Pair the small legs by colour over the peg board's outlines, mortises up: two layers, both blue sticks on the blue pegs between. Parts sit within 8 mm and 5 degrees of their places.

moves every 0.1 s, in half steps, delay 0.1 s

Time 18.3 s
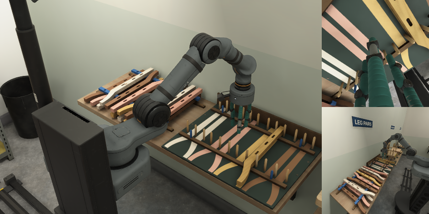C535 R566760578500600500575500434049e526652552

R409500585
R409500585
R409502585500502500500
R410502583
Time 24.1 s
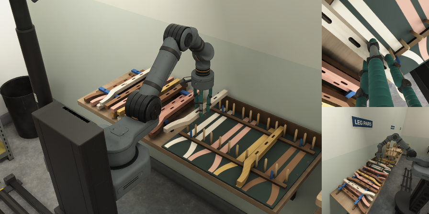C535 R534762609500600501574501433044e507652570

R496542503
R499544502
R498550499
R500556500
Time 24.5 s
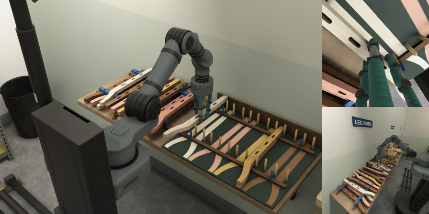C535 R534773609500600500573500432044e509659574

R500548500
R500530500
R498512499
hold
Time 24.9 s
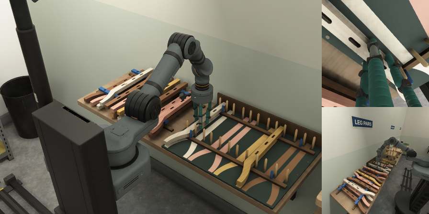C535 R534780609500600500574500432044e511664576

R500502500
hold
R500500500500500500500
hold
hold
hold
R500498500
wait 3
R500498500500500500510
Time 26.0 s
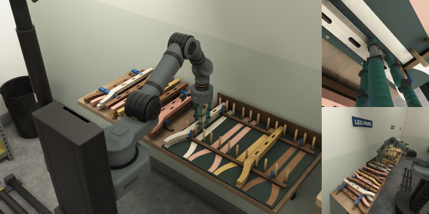C535 R534780609500600500574500432044e511663576

R500500500500500500508
hold
hold
hold
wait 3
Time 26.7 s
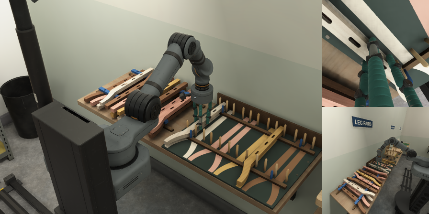C535 R534780609500600500574500432052e511663576

hold
R500486500
R500466500500500500505
R492436507
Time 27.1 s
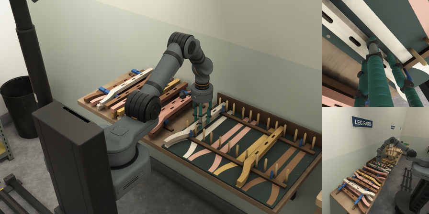C535 R534777609500600500574500432052e510661575

R479408518
R453414541500498500500
R426446562
R408478578497498501500
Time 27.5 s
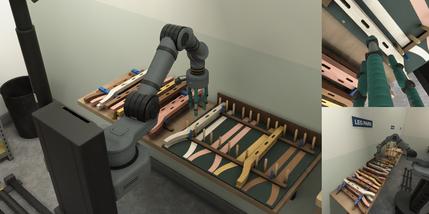C535 R524760617500600501574500433057e501652575

R403498582497496501500
R417504569
R441502550
R469502529503500499500
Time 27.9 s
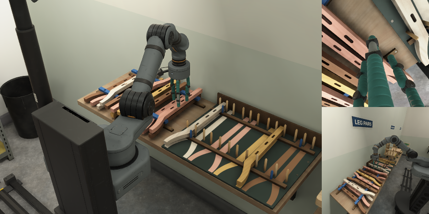C535 R506760632500600499575499434057e489657585

R488502509
hold
hold
hold
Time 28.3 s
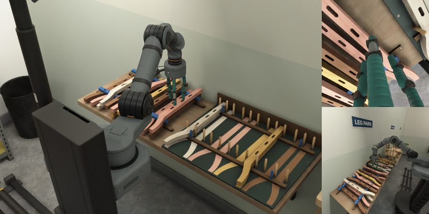C535 R505760633500600500575500434057e488657585

hold
hold
R502502501
hold
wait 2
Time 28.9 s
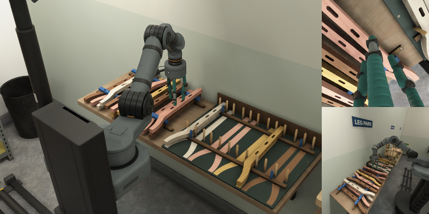C535 R505760633500600500575500434057e488657585

R500502500
R500520500
R501538498499498502500
R499544497
R500542500
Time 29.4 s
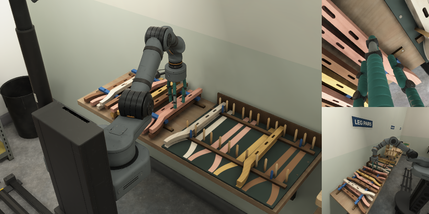C535 R505767633499600500576500435057e489661587

R498534499
R500526500
R500516500
hold
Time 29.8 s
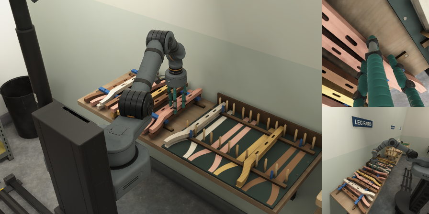C535 R505773633499600500576500435057e490665589

R500500500
R500498500500500500475
hold
hold
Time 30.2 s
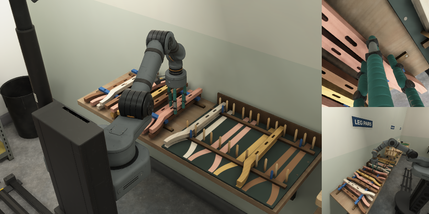C535 R505773633499600500576500435050e490664589

hold
hold
hold
hold
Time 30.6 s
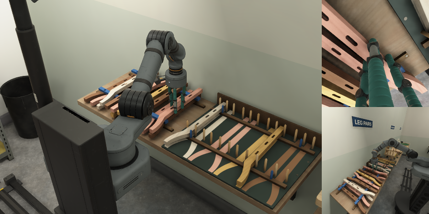C535 R505773633499600500576500435044e490664589

hold
R500478500501500498500
R505454496
R523434478
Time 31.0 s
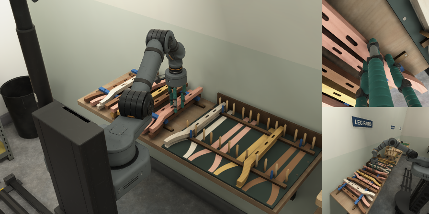C535 R505768633500600500576500435044e489661587

R549432456
R576454432
R590480417
R597496414
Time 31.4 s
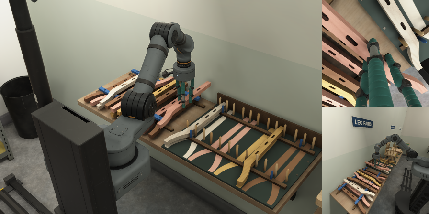C535 R520758619500600501576500435044e498651576

R596498415
R594500414
R595498413
R595500413
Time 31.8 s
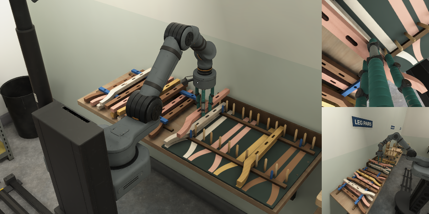C535 R541758601500600500576500435044e511649564

R594500414
R592502418
R586504421
R567510439
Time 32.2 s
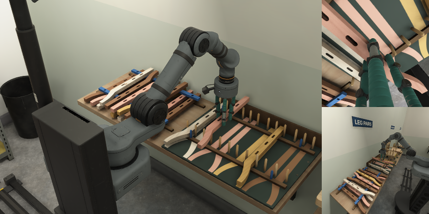C535 R561759582500600500576500435044e524651552

R544514460
R521510482
hold
hold
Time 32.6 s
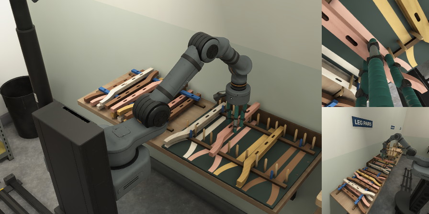C535 R567761577500600500576500435044e529653549

hold
hold
hold
R498516499
R498532499501500503500
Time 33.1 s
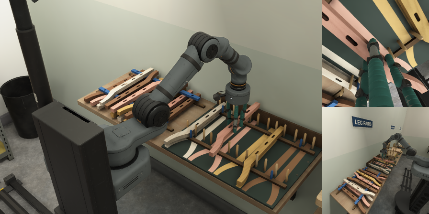C535 R567762577500600500576500435044e529653550

R498542499
R503544499
R500552500501500498500
R499556502
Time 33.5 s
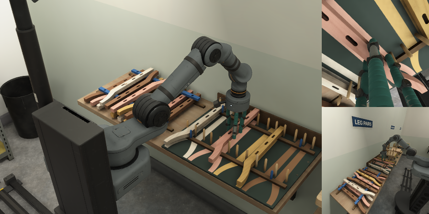C535 R567773577499600500576501435044e532659551

R499546502
R500530500
R499514497
hold
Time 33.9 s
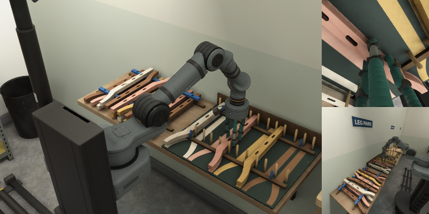C535 R567780577500600500576500435044e534664553

hold
R502500501
hold
hold
hold
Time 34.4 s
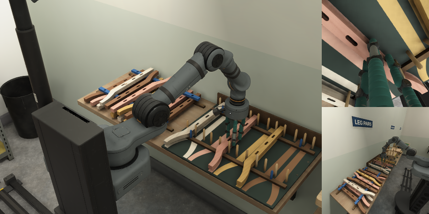C535 R567780577500600500576500435044e534664553

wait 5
R500500500500500500510
R500500500500500500508
hold
hold
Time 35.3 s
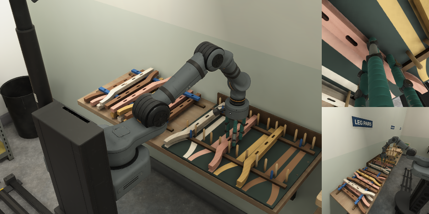C535 R567780577500600500576500435052e534664553

R500488500
R498468499
R490442506
R476414519
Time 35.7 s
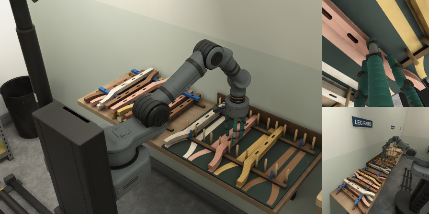C535 R566773577500600501576501435052e532659552

R454414543500500500503
R428442566
R410472583497500501500
R404492589497502501500
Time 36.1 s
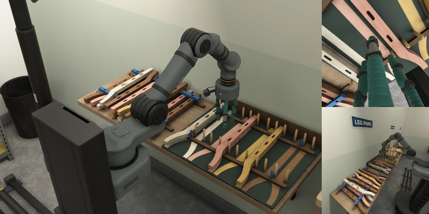C535 R552759590500600501576500435055e519650558

R403500586
R404502585
R405502587
R405502587
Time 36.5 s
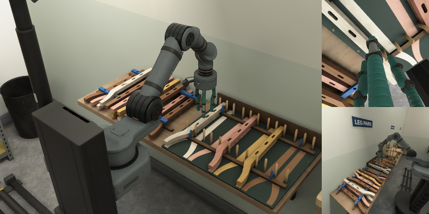C535 R531760609500600500575500434055e505651570

R405502587500502500500
R405502587
R405502587
R405502587502500501500
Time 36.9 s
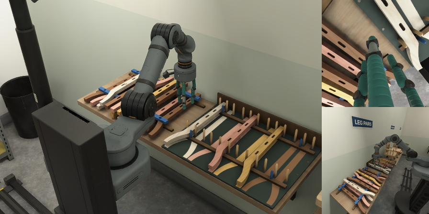C535 R510760628500600499574500433055e491656582

R406502586
R409502585
R422502574
R441502554502502501500
